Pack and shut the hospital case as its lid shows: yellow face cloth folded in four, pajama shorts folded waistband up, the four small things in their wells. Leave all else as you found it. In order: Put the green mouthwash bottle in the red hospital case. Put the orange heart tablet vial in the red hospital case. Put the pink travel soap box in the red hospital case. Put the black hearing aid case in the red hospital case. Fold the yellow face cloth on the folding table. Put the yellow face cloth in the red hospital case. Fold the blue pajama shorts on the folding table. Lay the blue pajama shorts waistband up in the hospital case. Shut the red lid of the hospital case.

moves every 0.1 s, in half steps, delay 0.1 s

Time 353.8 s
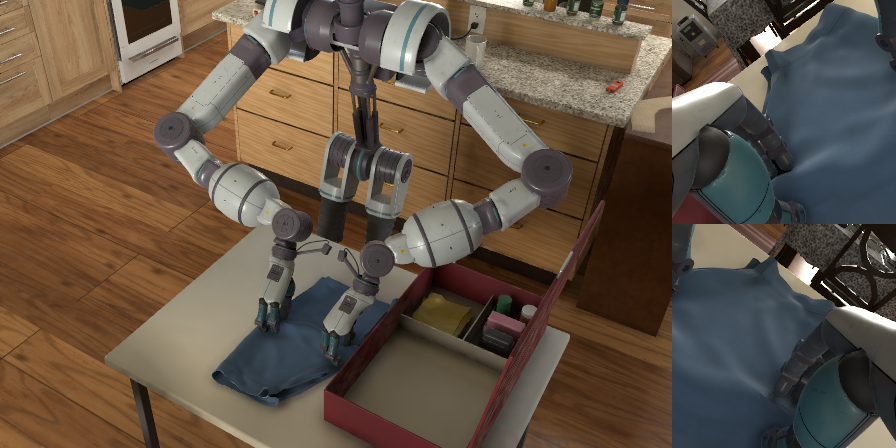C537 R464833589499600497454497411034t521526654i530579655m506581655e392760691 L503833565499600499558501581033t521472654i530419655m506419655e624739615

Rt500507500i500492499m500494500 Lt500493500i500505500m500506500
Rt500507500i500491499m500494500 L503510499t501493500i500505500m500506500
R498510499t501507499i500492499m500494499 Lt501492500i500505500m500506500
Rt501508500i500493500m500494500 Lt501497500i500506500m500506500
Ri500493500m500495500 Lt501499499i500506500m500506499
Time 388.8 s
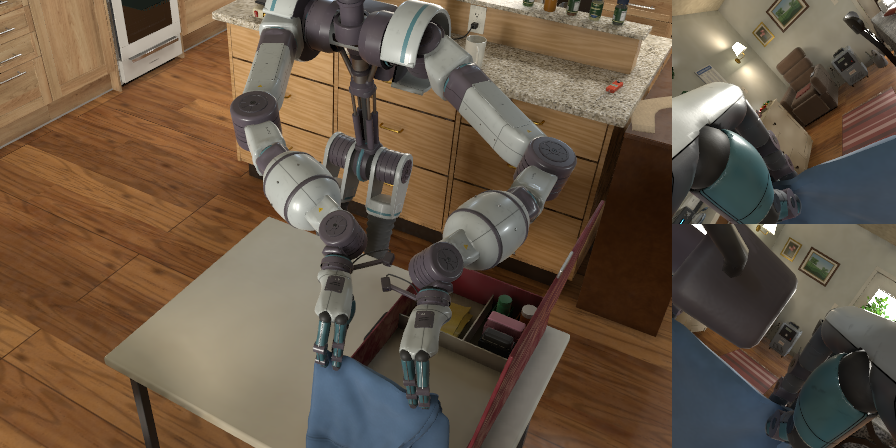C537 R501766497493589455480455413003t522539653i529563655m504561654e451719644 L539767474503588453524545586003t520463653i529440654m506438655e622727608

R524520540505500498500 L526520541505498498500
R526518541507500498500 L526518541505500498500
R524518540 L524518539506500500500
R524520539506500500500 L524520539506500500500
R524522539506500500500 L524522539
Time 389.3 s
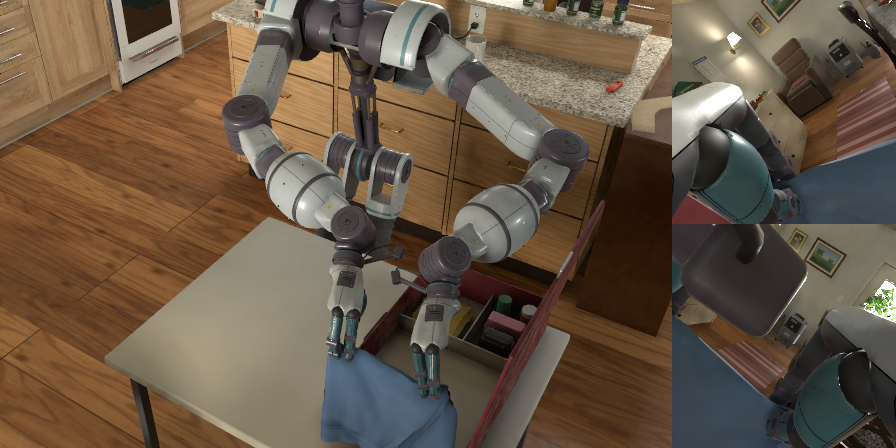C537 R507772508494591459479459411003t522539653i529563655m504561654e446723646 L545772484504590457524541588003t520463653i529440654m506438655e630725614

R524522539e488508504 L524522539505498498500
R523526538504500499500e488510504 L524524539505498498500
R521526537505500498500e490512505 L523526538504500499500
R523526538507500498500e492514505 L523526538504500499500
R524524539e494514504 L523526536505498498500
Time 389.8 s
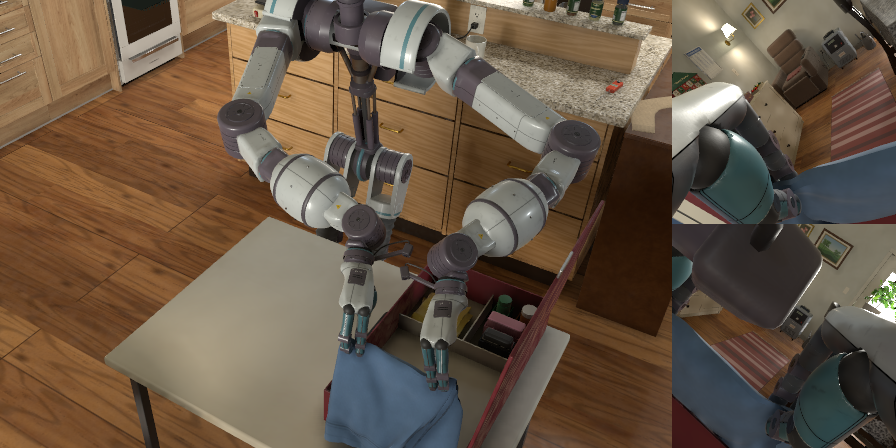C537 R513779517495593462479462410003t522539653i529563655m504561654e443727647 L551779494505592460523538590004t520463653i529440654m506438655e638722619

R524526539506500500500e496516505 L523526538507498498500
R523528536507500498500e496516505 L523528536
R521526535e496514505 L523526536504500499500
R521528535504500499500 L523530536504500499500
R523528536504500499500e500534511 L521528535504500499500
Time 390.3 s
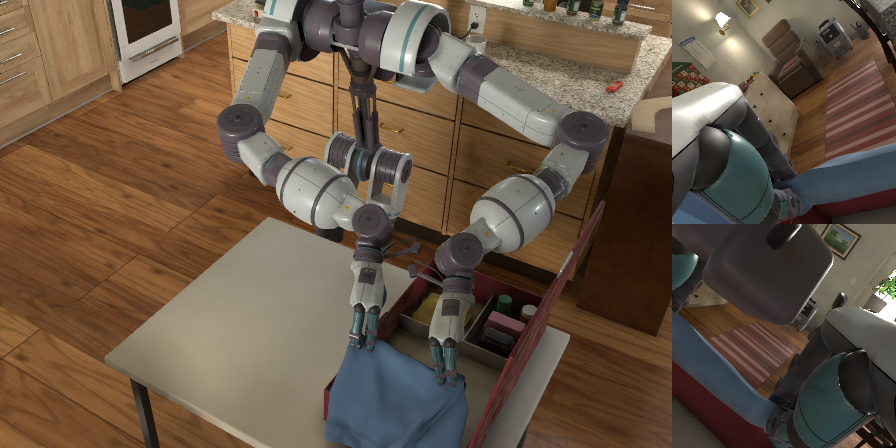C537 R519786527496594466479466408003t522539653i529563655m504561654e442731648 L557786504506593464523534591004t520463653i529440654m506438655e644718624

R523530538507500498500e503550516 L521530535504500499500
R523532538 L521530535505500498500
R519528535504500499500 L521526535504498499500
R521530535 L523530538504498499500
R521530535504500499500 L523532536504500499500
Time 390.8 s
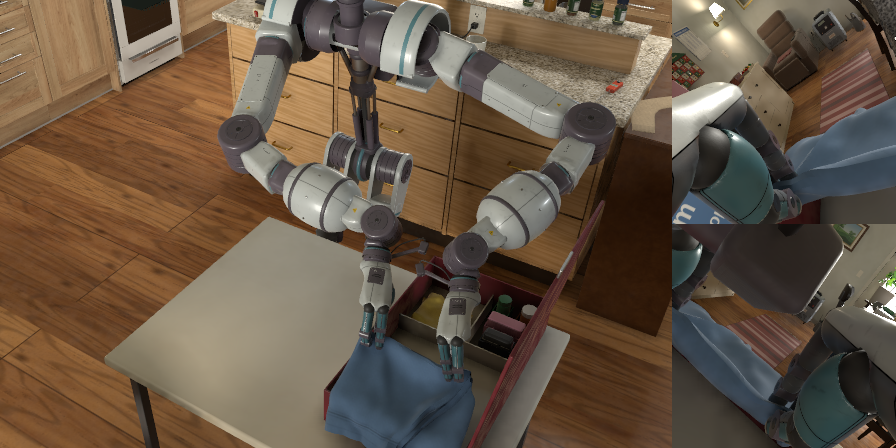C537 R524794536497595470478470407002t522539653i529563655m504561654e442740651 L562794513507594467523531593004t520463653i529440654m506438655e648715628

R524528534504498499500 L522530533505500498500
R520524528504498499500 L518522528
R512518521e501506503 L512518521
R505508510503500499500 L507508511502500501500
R503502503
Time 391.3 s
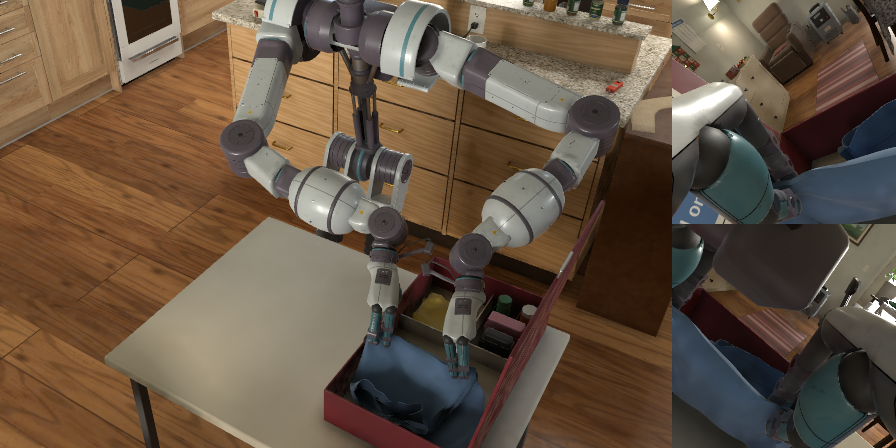C537 R528799542497596472479472406003t522539653i529563655m504561654e443744653 L566799519507595469523528593004t520463653i529440654m506438655e651712631

hold
hold
hold
hold
L500500500
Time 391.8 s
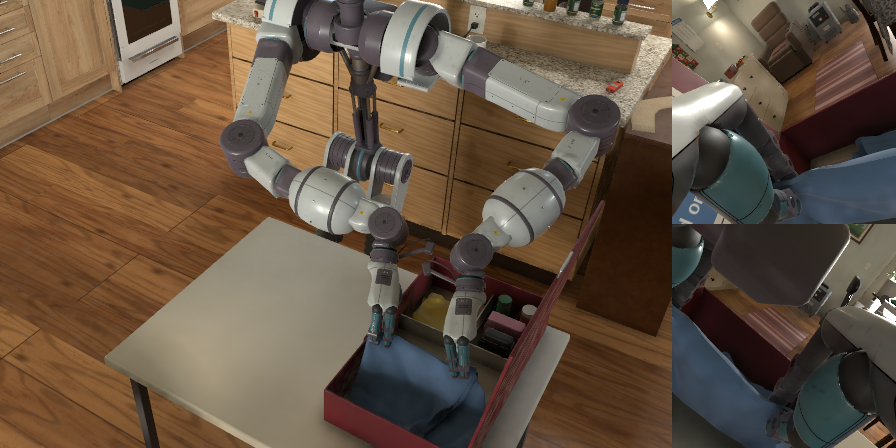C537 R528799542498596473479473406003t522539653i529563655m504561654e443744653 L566799519507595470523528593004t520463653i529440654m506438655e651712631

hold
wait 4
R502504505 L502504505
R506510513 L507510511503498499500
R512518519 L512516519
R515520524502500501500e507530511 L515520524503500499500
